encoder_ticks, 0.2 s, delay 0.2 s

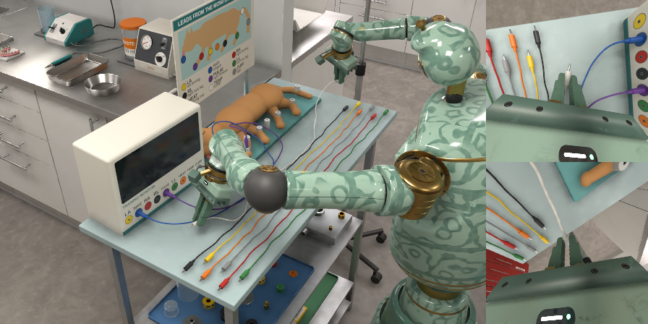R joints 119 56 -117 84 -128 100 -75, 556 -460 105, 12 -31 -94, 93 -29 22, 10. L joints 112 47 -116 94 -139 103 -96, 556 366 60, 17 42 -89, 92 -39 -1, 10. Torso joints 311. Base. Camera -141 1184 1003, 46 -67 -58, -83 -55 -2
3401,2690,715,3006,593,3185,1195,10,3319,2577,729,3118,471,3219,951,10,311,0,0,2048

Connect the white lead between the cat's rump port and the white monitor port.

3380,2729,810,3004,657,3122,1324,0,3326,2575,740,3152,480,3157,863,0,311,0,0,2048
